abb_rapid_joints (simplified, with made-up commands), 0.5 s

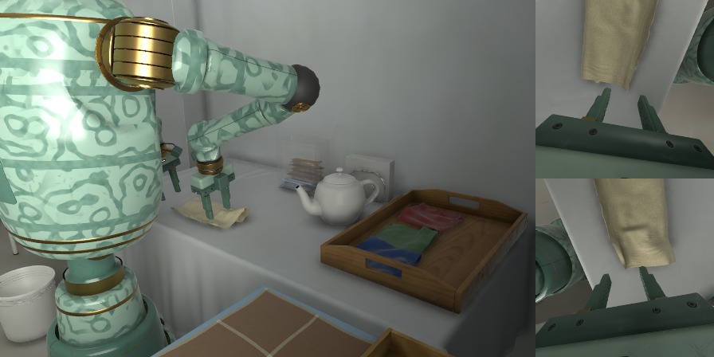R joints 83 17 -119 115 73 -77 43, 338 -36 63, 16 8 -98, 99 -1 16, 50. L joints 42 53 -75 126 67 -93 10, 340 196 60, 17 -7 -98, -98 -1 -17, 48. Torso joints 347. Base. Camera -332 -884 495, 68 66 -31, 69 -72 -5
T_ROB_R: MoveAbsJ [83.1,17.1,-119.1,114.8,73.0,-77.4,43.1], v10, fine, tool0;
T_ROB_R: g_MoveTo 50.0;
T_ROB_L: MoveAbsJ [42.3,52.6,-74.7,126.2,67.1,-93.3,10.4], v10, fine, tool0;
T_ROB_L: g_MoveTo 48.1;
Set_torso [347.3];
Set_base [0.0,0.0,0.0];

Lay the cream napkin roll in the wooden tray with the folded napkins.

T_ROB_R: MoveAbsJ [86.2,18.5,-115.1,103.0,89.4,-71.5,21.4], v150, fine, tool0;
T_ROB_R: g_MoveTo 69.8;
T_ROB_L: MoveAbsJ [50.6,48.2,-72.4,114.4,84.1,-96.6,2.3], v150, fine, tool0;
T_ROB_L: g_MoveTo 66.3;
